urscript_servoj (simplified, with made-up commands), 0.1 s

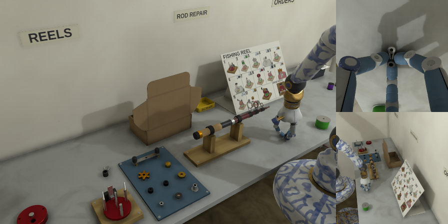R joints 33 8 1 141 -12 30 23, 293 -170 15, -3 -10 -99, 71 -70 5, 10, tips 0 -14 145, 11 6 144, -10 6 144. Torso joints 437. Base. Camera -3 871 703, 59 -63 -51, -73 -68 -1
servoj([0.5698, 0.1429, 0.0251, 2.4626, -0.2048, 0.5173, 0.4088])
rq_move(238)
set_thumb([0.000, -0.014, 0.145])
set_index([0.011, 0.006, 0.144])
set_middle([-0.010, 0.006, 0.144])
set_torso([0.437])
set_base([0.000, 0.000, 0.0000])

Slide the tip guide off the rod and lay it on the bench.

servoj([0.5908, 0.1057, 0.0313, 2.4491, -0.1544, 0.5670, 0.3464])
rq_move(226)
set_thumb([0.000, -0.018, 0.145])
set_index([0.014, 0.008, 0.144])
set_middle([-0.014, 0.007, 0.144])
set_base([0.000, 0.000, -0.0002])
